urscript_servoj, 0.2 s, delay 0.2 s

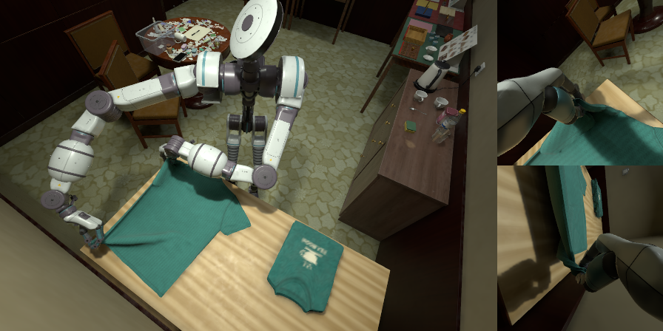R joints 91 72 -98 59 -22 55 30, 730 -680 917, 65 -1 -76, 0 100 -1, 0, tips 19 53 150, 27 70 154, 6 67 153. L joints 76 -11 -91 100 67 -65 -23, 262 -426 921, 10 -5 -99, 62 78 3, 0, tips 21 -55 151, 35 -69 154, 6 -70 154. Torso joints 517. Base. Camera 1006 -14 2012, -56 2 -83, -3 100 5
servoj([1.5869, 1.2559, -1.7169, 1.0248, -0.3879, 0.9640, 0.5266]) # right
rq_move(255) # right
set_thumb([0.019, 0.053, 0.150]) # right
set_index([0.027, 0.070, 0.154]) # right
set_middle([0.006, 0.067, 0.153]) # right
servoj([1.3282, -0.1876, -1.5816, 1.7533, 1.1755, -1.1356, -0.3994]) # left
rq_move(255) # left
set_thumb([0.021, -0.055, 0.151]) # left
set_index([0.035, -0.069, 0.154]) # left
set_middle([0.006, -0.070, 0.154]) # left
set_torso([0.517])
set_base([0.000, 0.000, 0.0000])

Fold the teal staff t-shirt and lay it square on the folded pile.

servoj([1.4903, 1.1771, -1.6809, 0.7962, -0.3117, 1.1505, 0.3463]) # right
set_thumb([0.026, 0.082, 0.136]) # right
set_index([0.029, 0.045, 0.143]) # right
set_middle([0.007, 0.058, 0.148]) # right
servoj([1.2765, -0.2505, -1.6255, 1.6477, 1.1471, -1.0939, -0.4252]) # left
set_thumb([0.026, -0.086, 0.135]) # left
set_index([0.029, -0.046, 0.143]) # left
set_middle([0.007, -0.058, 0.148]) # left
set_base([0.000, 0.000, -0.0003])
